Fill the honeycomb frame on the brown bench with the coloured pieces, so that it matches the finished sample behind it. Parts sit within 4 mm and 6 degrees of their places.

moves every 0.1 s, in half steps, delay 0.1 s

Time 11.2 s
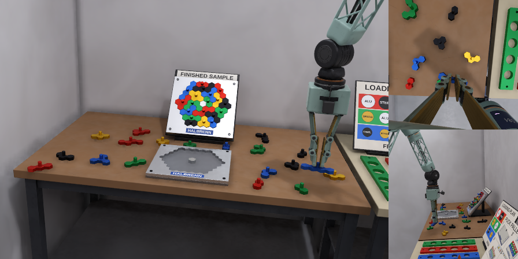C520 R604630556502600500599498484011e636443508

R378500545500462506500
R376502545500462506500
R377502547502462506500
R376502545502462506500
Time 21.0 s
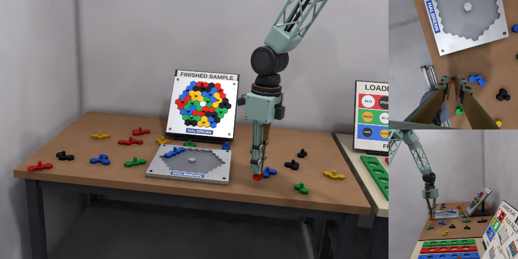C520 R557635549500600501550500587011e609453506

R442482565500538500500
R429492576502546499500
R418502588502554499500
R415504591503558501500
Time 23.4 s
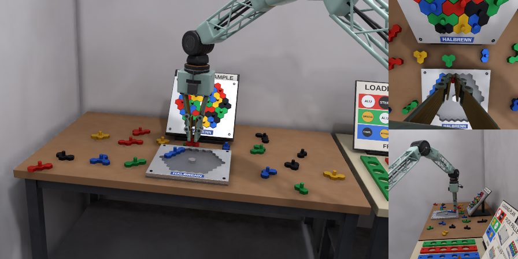C520 R505635606500600500597500478011e582494536

R500512500
R500512500
R500510500
R500510500
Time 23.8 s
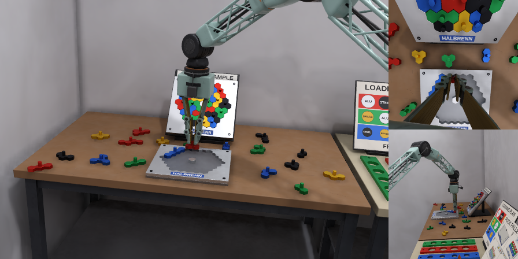C520 R505638606500600500597500478011e581495537

R500510500
R500512500
R499512503
R498510505
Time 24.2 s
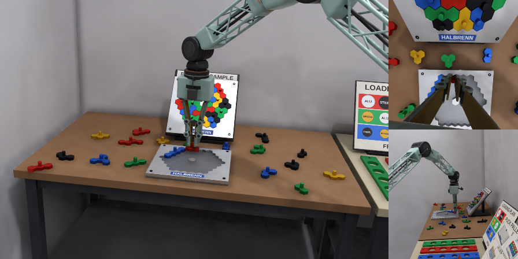C520 R505640606500600500597500478011e581496537

R496508506
R499506503
R500504500
hold
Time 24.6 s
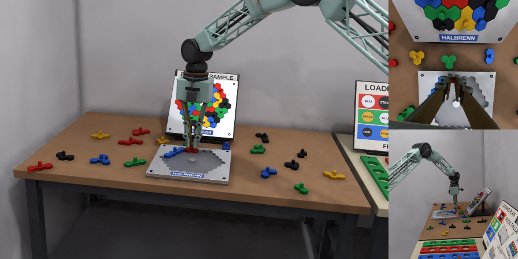C520 R505642607500600500597500478011e580498538

hold
R500500500500500500510
R500500500500500500508
hold
hold
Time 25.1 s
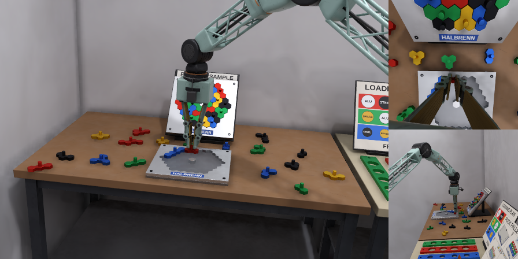C520 R505642607500600500597500478011e580498538

hold
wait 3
R500486500
R500470500
R500456500
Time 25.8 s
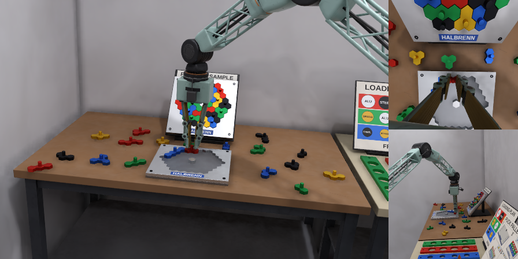C520 R505641607500600500597500478019e580498538

R500456500
R500464500
R500474500
R500488500
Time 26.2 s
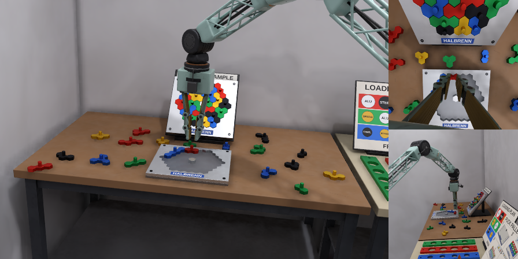C520 R505633607500600500597500478019e582493536

hold
hold
hold
hold
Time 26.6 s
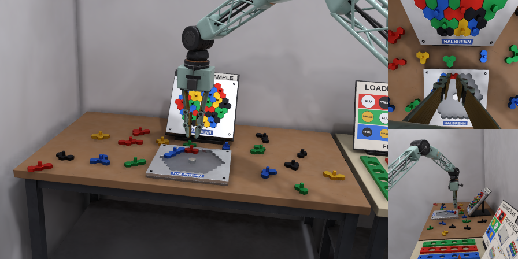C520 R505631606500600500597500478019e583493536

B500501500
B500506500
B500515500
B500527500
B500538500
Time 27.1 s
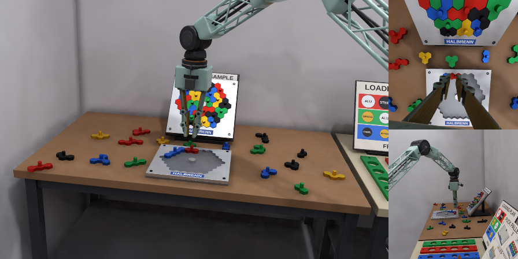C520 R501631607500600500597500478019e580493536

B500547501
B500554501
B500560501
B500565500
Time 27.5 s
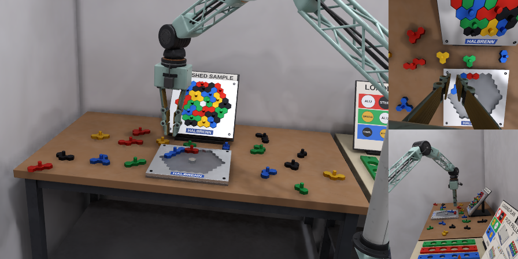C520 R481631608500600500598500478019e562493537

B501567500
B501567500
B500564501
B500560501
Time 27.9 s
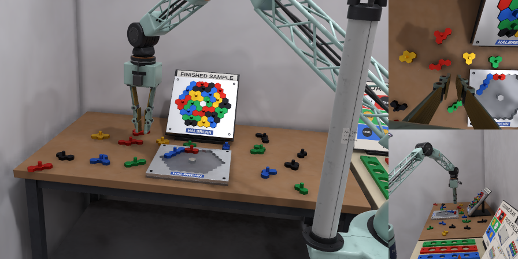C520 R454631611500600500598500478019e535493540

B500555501
B500548500
B500539500
B501528500
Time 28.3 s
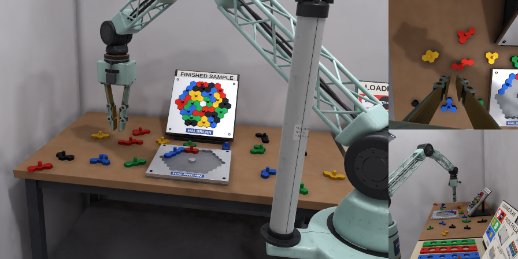C520 R432631613501600500598499478019e512493542

B500517500
hold
hold
hold
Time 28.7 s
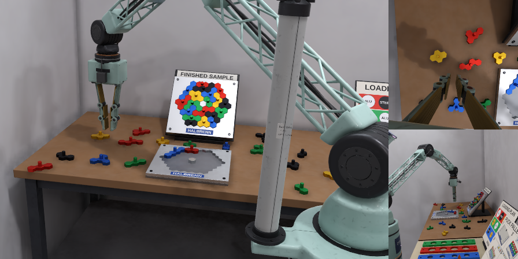C520 R426631613501600500598499478019e503493543

hold
hold
hold
R494500494500498500507
R486500484500494500500
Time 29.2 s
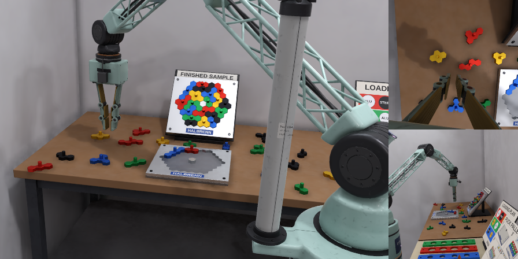C520 R426631614500600500598500478019e504493543

R471502466500488500500
R455502450500482500500
R438504431500474500500
R424504416500470500500
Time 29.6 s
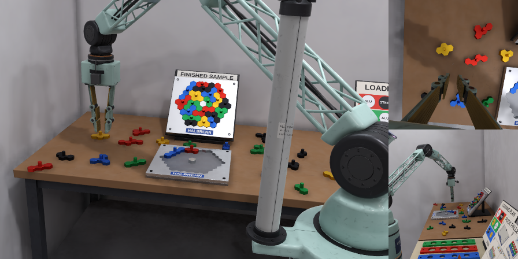C520 R419631606500600500599500488026e501493540

R414504405500466500500
R410504400500464500500
R409506396500462500500
R409504396499462503500
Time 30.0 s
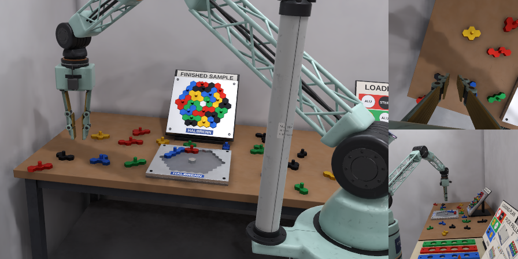C520 R401632586501600500599499513026e491495529

R413504403499464503500
R420506411499468503500
R434506426499474503500
R449502444499480503500
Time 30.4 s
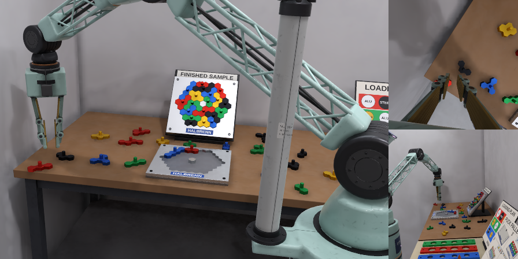C520 R384633567501600501593499537026e481500518

R468500464499486503500
R481502481
R493502492
hold
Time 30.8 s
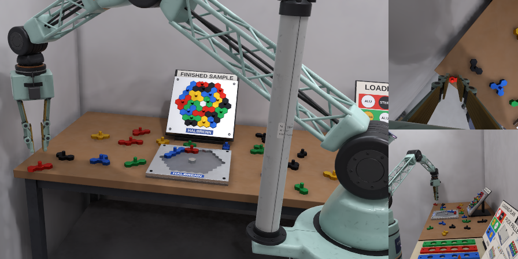C520 R378633560501600501590499544026e476503513

R500500500498498501500
hold
hold
R502512495
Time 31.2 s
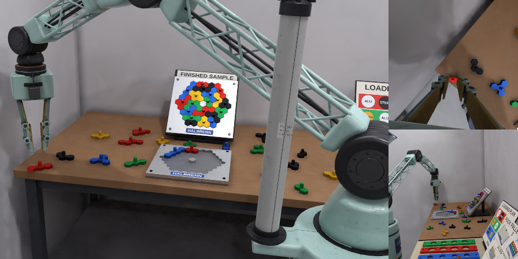C520 R378634560500600500589500545026e476503513

R506524492
R508532487
R509528488
R506526492
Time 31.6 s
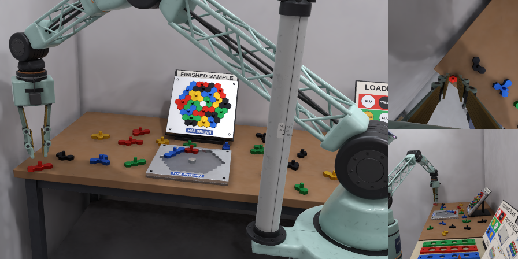C520 R379638558500600500589500545026e476504513

R502528495
R499522498
R500514500
R501508502
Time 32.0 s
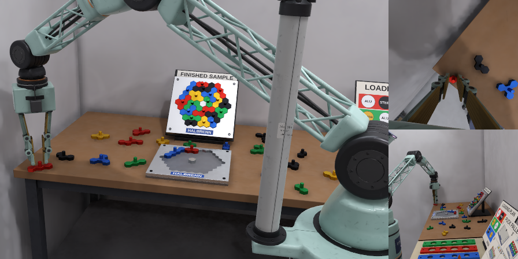C520 R379643557500600500589500545026e475505513

hold
hold
R500498500500500500474
hold
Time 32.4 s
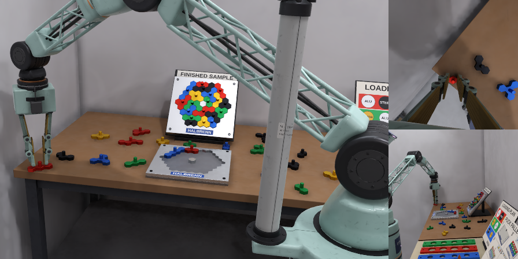C520 R379644557500600500589500545026e475505513

R500500500
hold
hold
hold
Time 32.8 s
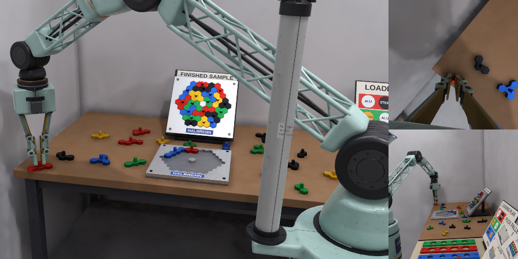C520 R379644557500600500589500545011e475505513

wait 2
R500482500
R502464499
R509446501500498500500
R517448505500496500500
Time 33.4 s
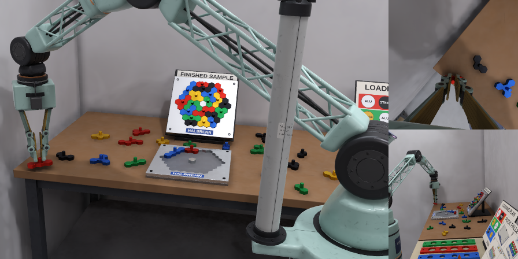C520 R380639557500600500589500545011e475504513

R538456512500490500500
R561466517500482500500
R584478523497476499500
R603488528497472499500
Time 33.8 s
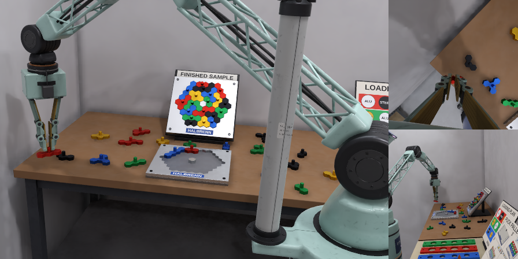C520 R389631560499600501584501554011e482494512

R615496532499468496500
R621496532499464496500
R624498535501464496500
R627500536501464496500
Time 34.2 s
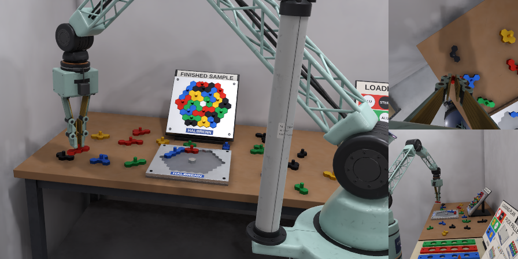C520 R412630566498600500569501572011e496480516

R626500534501464496500
R624498533500464494500
R624500535500464494500
R624498535500464494500
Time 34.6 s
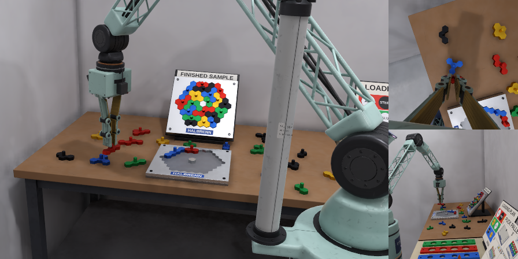C520 R438630573498600500548501587011e510470520

R624500535499464496500
R624500535499464496500
R624500535501464496500
R624500535501464496500
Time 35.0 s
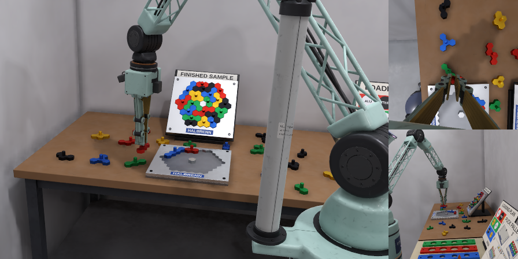C520 R464630580498600500524501597011e524462524

R624498533501466496500
R623500535501466496500
R624500535501464496500
R623500535501464496500
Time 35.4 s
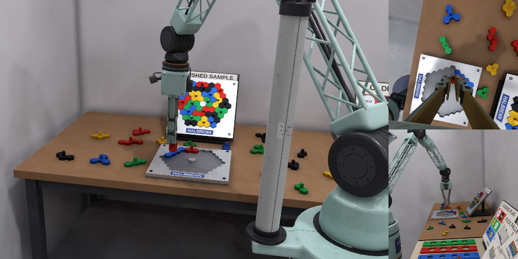C520 R489630587498600500499500600011e539457528

R618500533501466496500
R608500530501470496500
R590508526502474495500
R569514520502480495500
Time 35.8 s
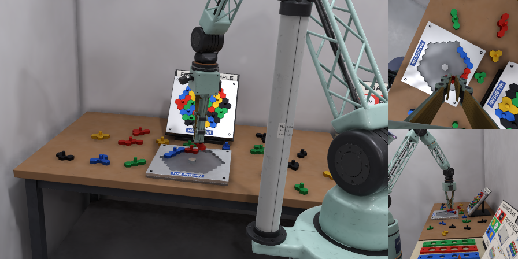C520 R513631594498600499475500597011e552453532

R543516515501488496500
R524514508501494496500
R510508503
R503502501501498497500
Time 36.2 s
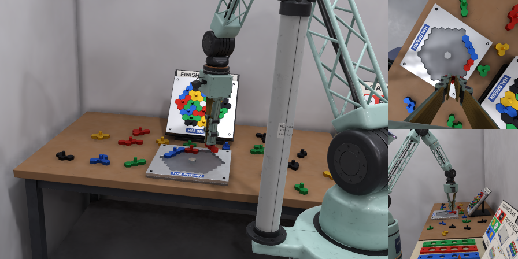C520 R521634596499600499468500595011e556453536

hold
hold
hold
R498504501
R498508501500498500500
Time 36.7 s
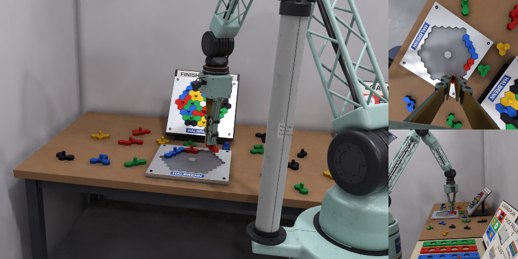C520 R521634596500600500467500594011e556454536

R500512500
R499512498
R500512500
R500510500
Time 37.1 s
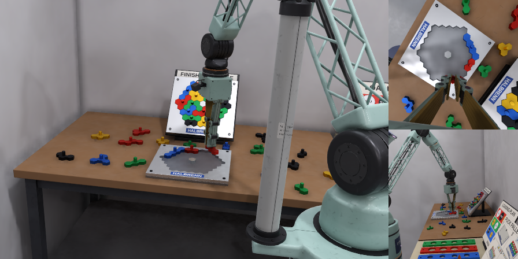C520 R521636596500600500466500594011e555455537

R500510500
R500512500
R500512500
R500512500
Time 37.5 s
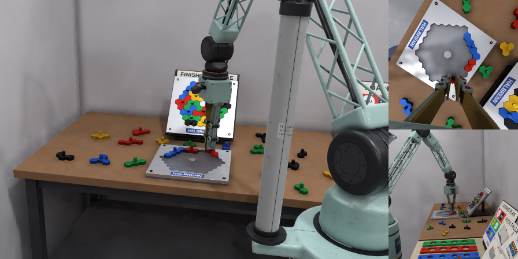C520 R521638596500600500466500594011e554456538

R500510500
R503512503
R504510505
hold
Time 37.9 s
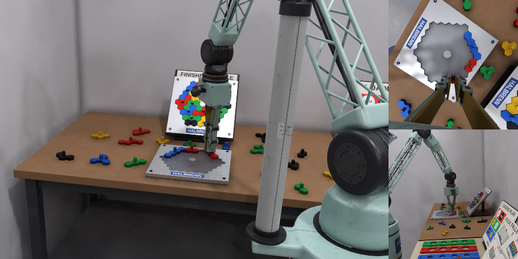C520 R521641596500600500466500594011e553457540

R501504502
hold
R500500500
hold
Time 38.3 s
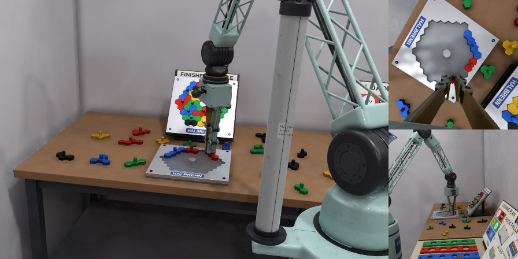C520 R522641597500600500466500594011e553458541

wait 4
R500500500500500500510
R502500499500500500508
hold
hold
hold
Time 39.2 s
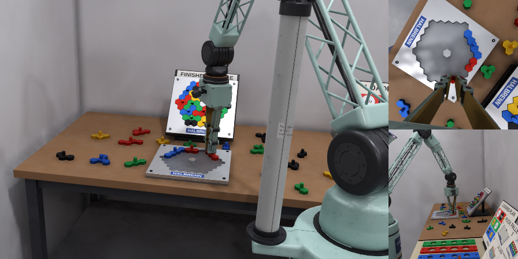C520 R522641597500600500466500594018e554458541

hold
R500480500
R501458502
R506448504
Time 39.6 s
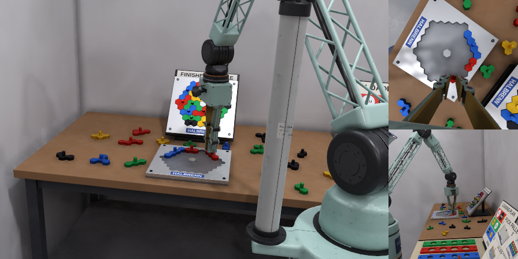C520 R522639597500600500466500594019e554457540

R515460512500500500507
R532478525
R551490537
R570500554497498499500
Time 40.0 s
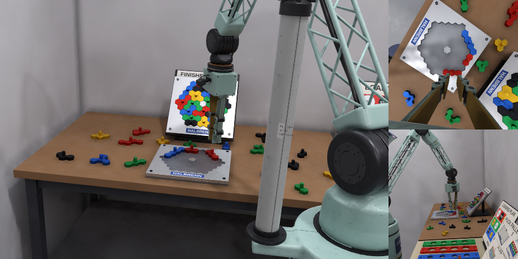C520 R526632600500600500466499594026e559453536

R584500566
R594502580
R596502585502498499500
R594500592
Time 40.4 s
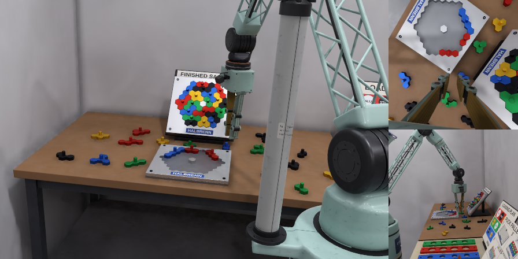C520 R544632614499600499465501594026e568455544

R592500593503498497500
R589502596
R585502597
R580502595503498497500
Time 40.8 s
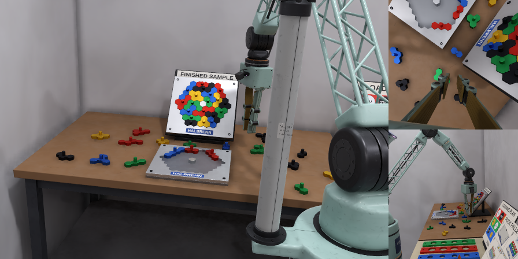C520 R562632633499600498464501593026e579460554

R570500590
R556504576
R543508561
R526510538
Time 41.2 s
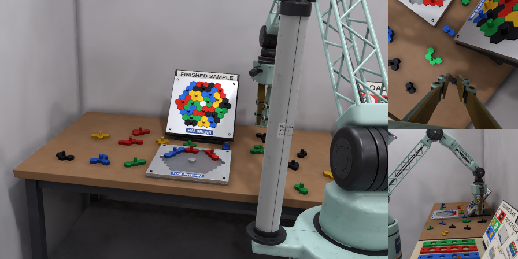C520 R576632650499600498463502593026e588468564

R514510523
R503508509
hold
hold
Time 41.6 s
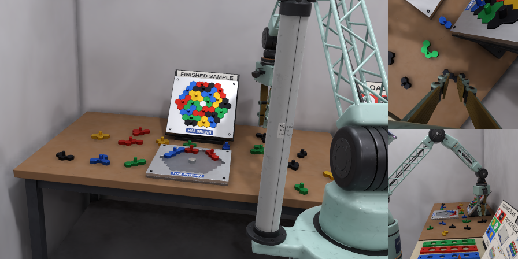C520 R579634655500600499463501593026e589471568

hold
R505512502
R512524504
R515530507
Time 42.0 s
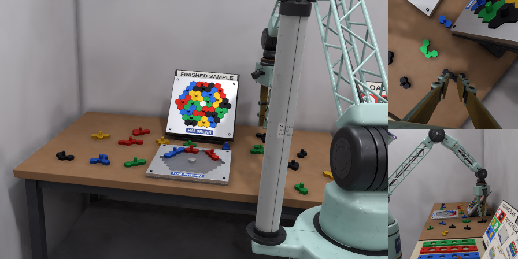C520 R579635655500600500463500593026e589471568

R515526505
R510524505
R507528502
R503524501
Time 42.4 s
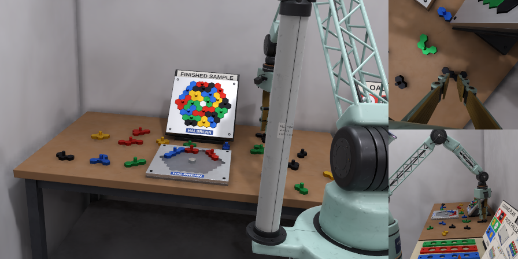C520 R582641656500600499463501593026e590474571

R500516500
R500508500
R500502500
hold
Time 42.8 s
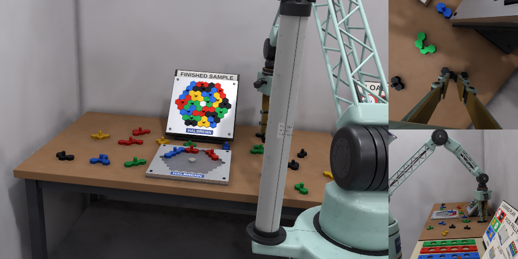C520 R582644656500600500463500593026e590476573

R500500500502500499474
R500500500
hold
hold
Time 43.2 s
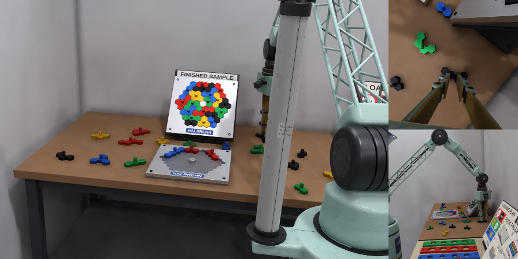C520 R582644656500600500463500593017e590476573

hold
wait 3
R500482500
R499462498
R497448491498504501500
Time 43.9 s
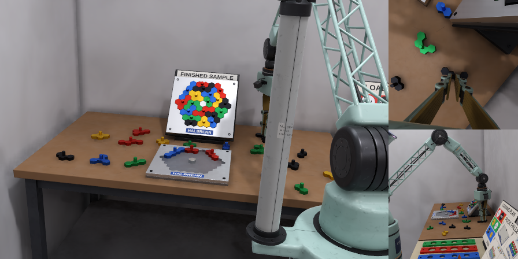C520 R582643656500600500463500593011e590475572

R492448482498508501500
R480456462498520501500
R469464443500530500500
R453480421500542500500
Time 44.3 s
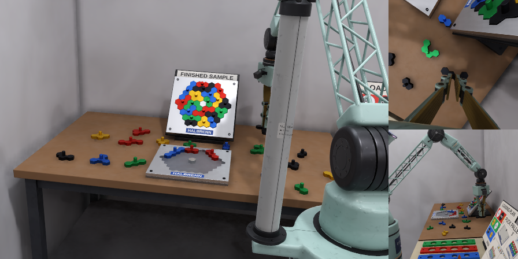C520 R580633652500600500469500595011e590469565

R439490405498552501500
R426496397496558501500
R417500396494562502500
R408500401494562502500
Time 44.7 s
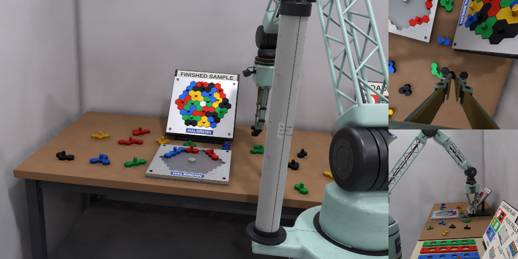C520 R568630634500600502504498600011e583459553

R402498407494564502500
R394500414494564502500
R386500423497564503500
R379500434497562503500
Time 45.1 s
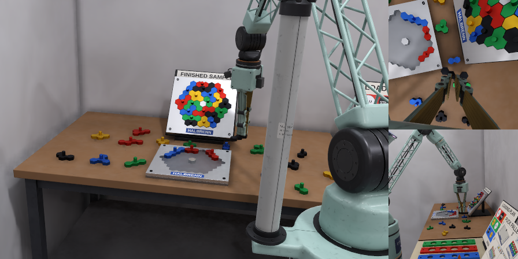C520 R549630615501600502548498588011e572454543

R377500439497562503500
R379500451495560504500
R387502461498556505500
R404508474498546505500
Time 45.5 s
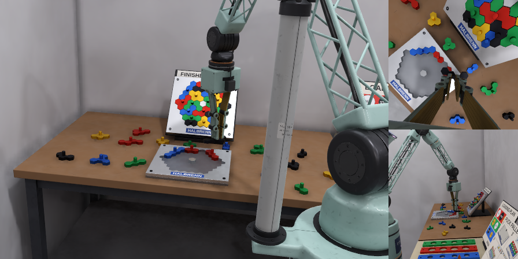C520 R524630602502600501581498558011e558453536

R424516482498534505500
R449518493498522505500
R471514495499512504500
R487506500499506504500
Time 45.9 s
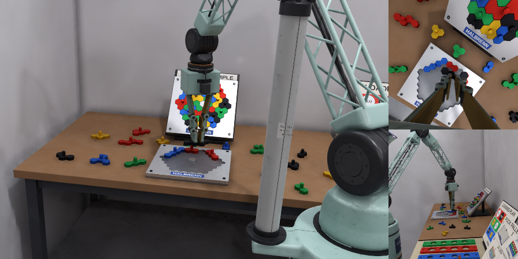C520 R508632598502600500594499535011e549456535

R496502501
hold
hold
R500500500
